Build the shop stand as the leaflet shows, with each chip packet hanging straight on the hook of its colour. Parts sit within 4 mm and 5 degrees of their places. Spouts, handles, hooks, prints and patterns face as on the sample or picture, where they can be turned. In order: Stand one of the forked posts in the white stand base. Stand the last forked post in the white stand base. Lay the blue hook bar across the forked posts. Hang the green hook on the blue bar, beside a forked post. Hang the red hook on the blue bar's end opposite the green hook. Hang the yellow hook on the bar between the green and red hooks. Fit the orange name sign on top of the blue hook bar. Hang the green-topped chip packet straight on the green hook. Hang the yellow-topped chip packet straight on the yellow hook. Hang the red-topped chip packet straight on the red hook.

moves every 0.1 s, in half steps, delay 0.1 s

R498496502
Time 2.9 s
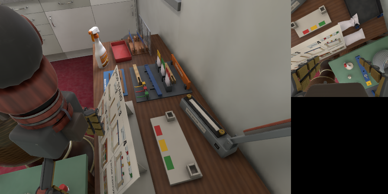C546 R460587284499600501484500401132e399442323

B499505500
B495516500
B491529500
B489538500
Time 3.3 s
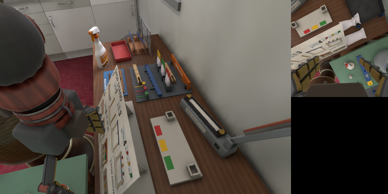C546 R459587288499600501484501401132e399442326

B489540500
R500498500 B490534501
B494521501
hold
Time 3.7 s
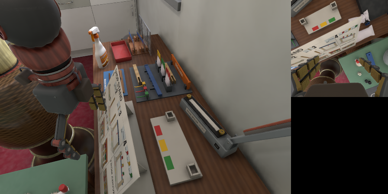C546 R457586306499600500485500401132e397442342

hold
hold
hold
hold
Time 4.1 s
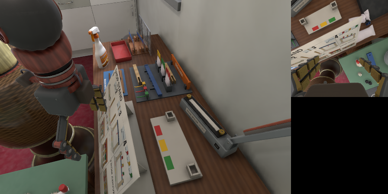C546 R457587304499600501485501401132e397442344

hold
hold
hold
R497486518500504500460
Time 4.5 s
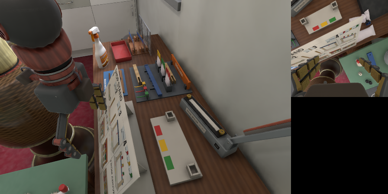C546 R457587305499600501485501401132e397442344

R495472542502510498460
R498458568504516496460
R501454586506520496500
R509454598506520498460
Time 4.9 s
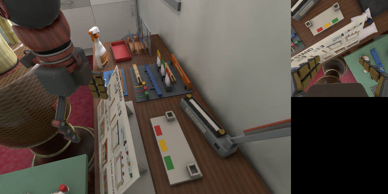C546 R457581315501600502476502403127e393438349

R515460602508520498460
R517466606510522500460
R519468605510522500460
R521474605510520500460
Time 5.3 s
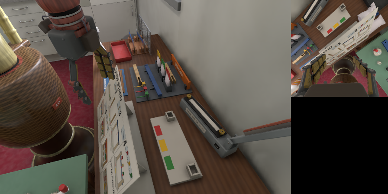C546 R460574336503600506461506408092e387434359

R523478605510520500460
R523484607510522500460
R525488607510522502467
R527494607510520502500
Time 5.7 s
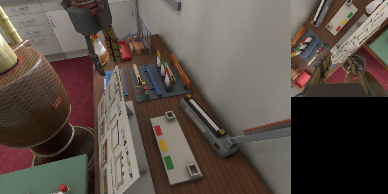C546 R465570358504599510447511416055e385432366

R529500605512520504500
R529508605512520504500
R527514605512520504500
R527520603510522504500
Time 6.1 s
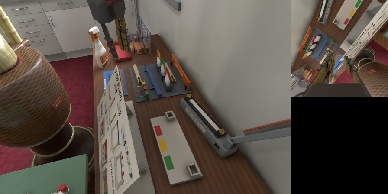C546 R472571381503599516435514425036e390433372

R525528601510522506500
R525538597510522506500
R523546593510522508500
R521554587510522508500
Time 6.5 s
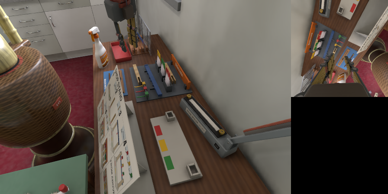C546 R477578402501598520424514437036e399437378

R517564584510522508500
R514574576510522510500
R512584566508522510500
R508592556508524510500
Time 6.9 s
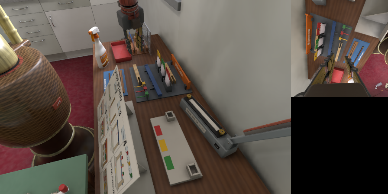C546 R481592419497597526414511451036e412446385

R503596546508524510500
R501600534506524512500
R501600524506522512500
R498592514506520510500
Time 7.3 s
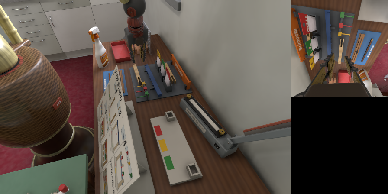C546 R482613428494595530406504466036e425460392

R498578506504516506500
R498554502502512504500
R498534500
R498516498
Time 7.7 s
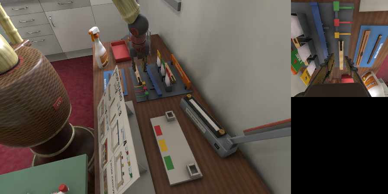C546 R482628430492594533403500476036e434472394

R498504498500502500500
R498498498
hold
hold
hold
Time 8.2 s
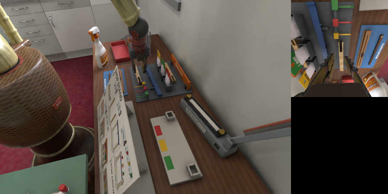C546 R482629430492594533403500477036e435474394

R498494498
hold
R498494498
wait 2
R492514494
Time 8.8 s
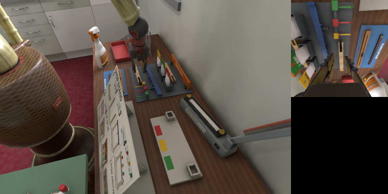C546 R482629429492594533403500477036e435474394

R488532490
R490544492500500502500
R496540496
R496538498
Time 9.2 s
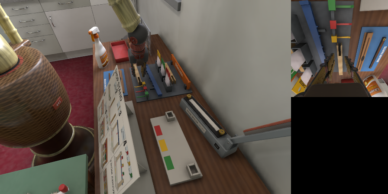C546 R481636428491594533403499477036e437478394

R498528498
R498514500
hold
hold
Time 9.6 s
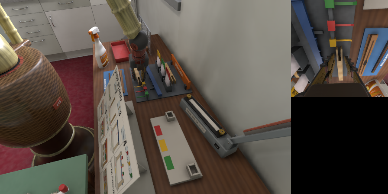C546 R481642428491594533403499477036e440483394

R498496498500500498464
hold
hold
hold
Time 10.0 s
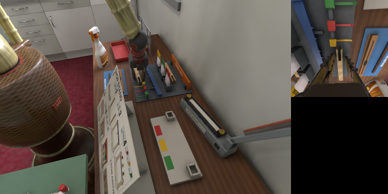C546 R481642428492594533403499477033e439483394

hold
hold
hold
hold
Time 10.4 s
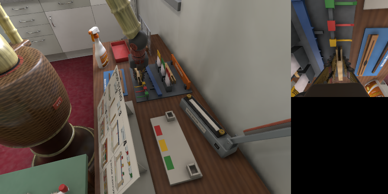C546 R481642428492594533403499477020e439483394

hold
hold
hold
hold
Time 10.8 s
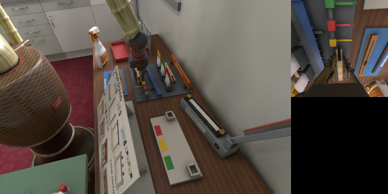C546 R481642428492594533403499477019e439483394

R498476496
R500454494498498496500
R507432480494496488500
R511422464487496480500
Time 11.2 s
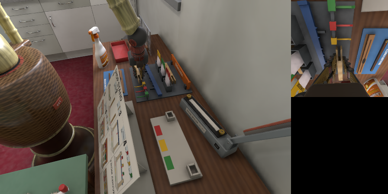C546 R481636427493595531403501476019e438479394

R518424447481496475500
R522434437477496473500
R524444431475496473500
R528448425473498473500
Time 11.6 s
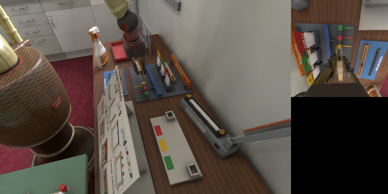C546 R485622416510598519405515472019e428465392

R532448419477498475500
R533446415483496474500
R532452419487496478500
R528460429487498482500
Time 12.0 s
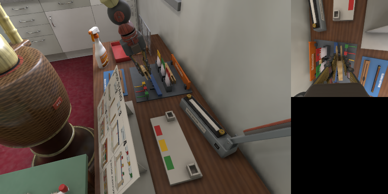C546 R492612400528596505410528467019e422454387

R526466435486500486500
R524466435482500487500
R526464433480502485500
R528464427476504485500
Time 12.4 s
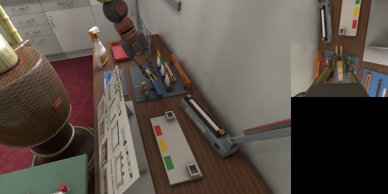C546 R497605386537593496413533463019e413454382

R532464419470506485500
R535462411466508485500
R537462405464508485500
R539462403462510487500
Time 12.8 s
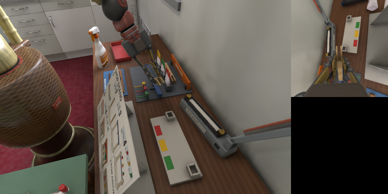C546 R504598370546585475415534459019e402461379

R539466403462510489500
R539468405462512493500
R537472403462512495500
R537476401462514497500
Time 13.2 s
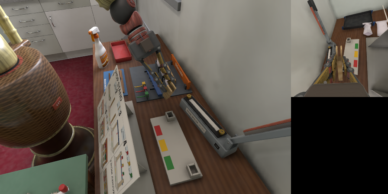C546 R513592350548573451414527457019e402469378

R537482401464516499500
R537488401464516501500
R539494401464516501500
R537504399464518503500
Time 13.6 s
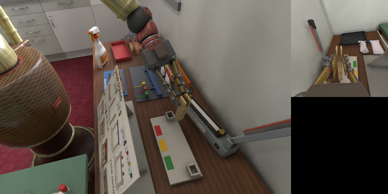C546 R521589330541558429409516461019e412478376

R535516403466520505500
R531528409468520507500
R526538425472516507500
R516540443478512507500
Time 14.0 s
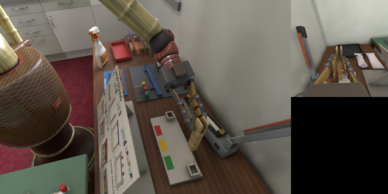C546 R529594310527542413404504472019e428494372

R507536466486508504500
R501524482492506502500
R498510492496502500500
R498502496
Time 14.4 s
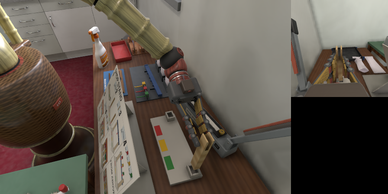C546 R531601304520534408403498478019e436507370

hold
R498498500
hold
hold
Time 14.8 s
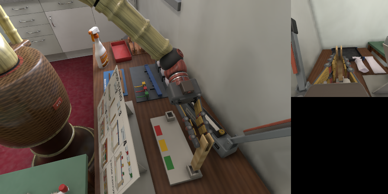C546 R531601304521534408403498477019e437508370

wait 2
R496508498
R494518498500502498500
R494522498
R496518500
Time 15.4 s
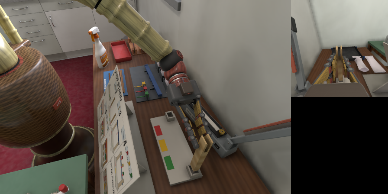C546 R531603304520534408402499478019e437510370

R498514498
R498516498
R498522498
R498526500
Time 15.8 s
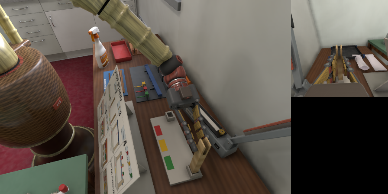C546 R531607304520534408402499478019e438513370

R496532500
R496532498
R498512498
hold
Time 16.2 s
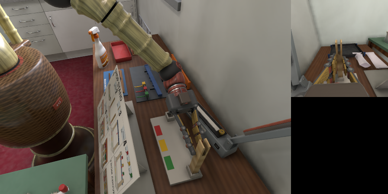C546 R531614304520534408402499478019e440518370

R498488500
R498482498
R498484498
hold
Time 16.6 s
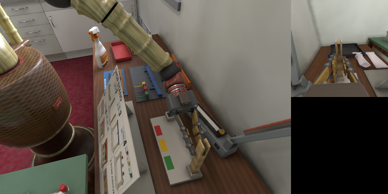C546 R530613304520534408402499478019e439517370

hold
R498498500500500500512
hold
hold
hold
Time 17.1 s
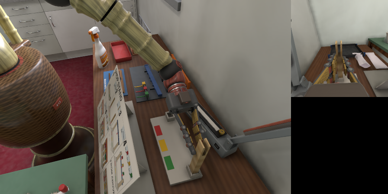C546 R531612304520534408402499478019e439517370

R498496498
hold
hold
hold
hold
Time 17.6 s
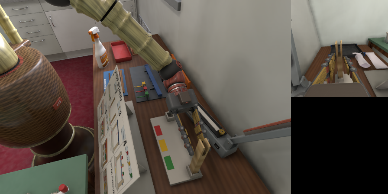C546 R531612304520534408402499478031e439517370

hold
R498496498
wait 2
R492490514
R489482532
R487478544
R487478544504498500500
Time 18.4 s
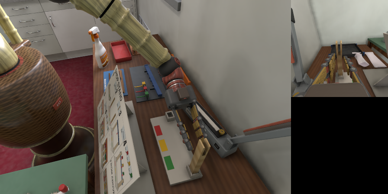C546 R530610308521534408402499478031e438515372

R489478536512492504500
R493470526518486505476
R494466514526484509500
R496464506530486509500
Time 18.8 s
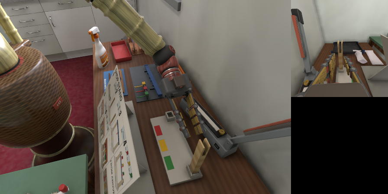C546 R528606316526543413404498471031e434506375

R498460500532488511500
R498462496534490511500
R500460492536492511500
R502462488536494511500
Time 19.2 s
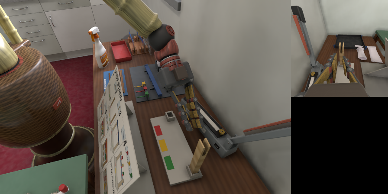C546 R528598316529563428407499462013e427489371

R502464484534498511500
R501466482534500513500
R501468480536502513500
R501472476536504511500
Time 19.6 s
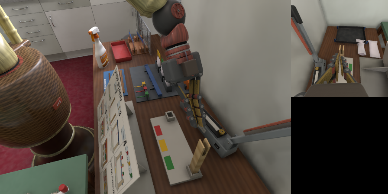C546 R528592313524581447408501461004e426477364

R501476472534506511500
R501478472534506513500
R503482472534508513500
R503486472534510513500
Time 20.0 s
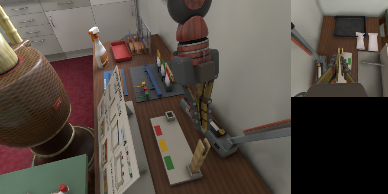C546 R529587308515594468406503465004e428472355

R503494470532512513500
R503496470530512513500
R501500474526510511500
R501502480522508509500
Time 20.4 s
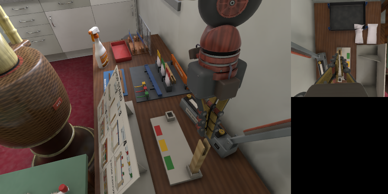C546 R531586302504599490404501473004e435478344

R500506486516508508500
R500506490510506504500
hold
hold
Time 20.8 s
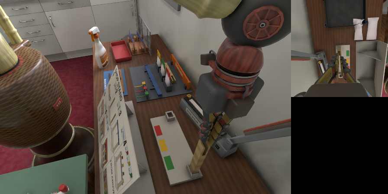C546 R531588299499600500402499478004e439485338

hold
hold
R498498502
hold
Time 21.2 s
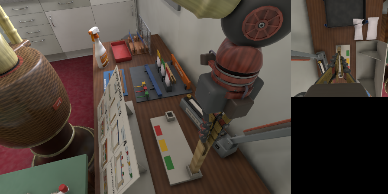C546 R531588299499600500402499478004e439485337

R498498504
hold
R498496502
hold
